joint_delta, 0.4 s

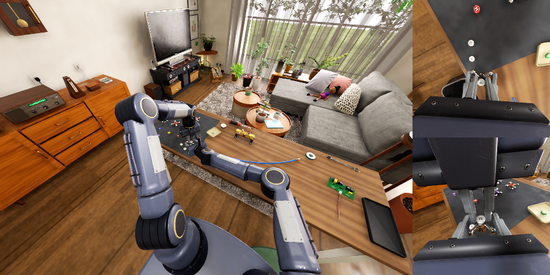R joints -23 101 56 59 30 -23 74, 501 439 80, 45 80 -41, 87 -49 0, 52. L joints 29 36 11 82 -31 59 -125, 499 436 104, 0 0 -100, 87 -49 0, 17. Torso joints 521. Camera 44 74 736, 60 33 -72, 50 -87 2

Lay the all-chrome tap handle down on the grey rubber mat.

R502503502500494500502520 L500499500499500501500495
